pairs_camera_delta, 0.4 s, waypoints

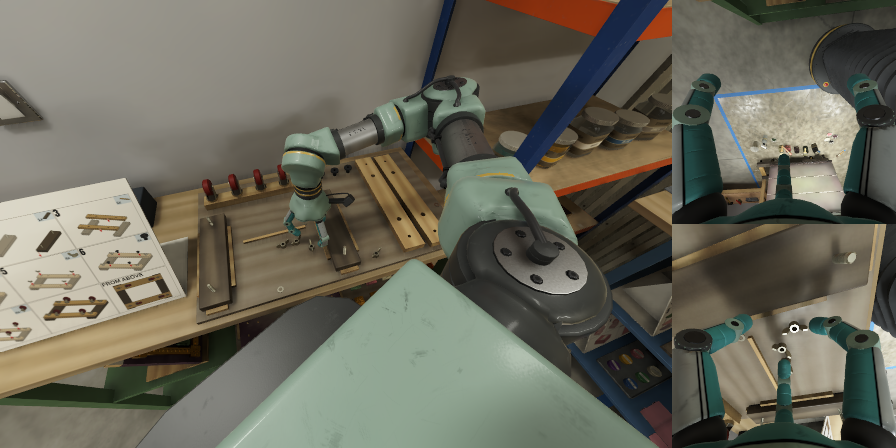R -61 19 652, -1 61 79, -46 70 -55, 70, tips 0 -48 146, 35 20 147, -35 21 146. L -510 275 185, 0 61 79, 74 -53 41, 142, tips 0 82 147, 71 -41 147, -71 -41 147. Base. Head -42 52. Camera 598, 0 -61 -79

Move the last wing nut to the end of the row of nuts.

R: position x=-5 y=+12 z=-11 rotation rx=+0.2 ry=-6.0 rz=-7.9 grip=-35 thumb thumb_x=+0 thumb_y=+20 thumb_z=+0 index index_x=-17 index_y=-10 index_z=+0 middle middle_x=+16 middle_y=-9 middle_z=+0 | L: position x=+0 y=+0 z=+0 rotation rx=+0.0 ry=-0.1 rz=+0.0 | base forward=+0 left=+0 turn_left=+0.0 | head pan=+0.3 tilt=+0.0
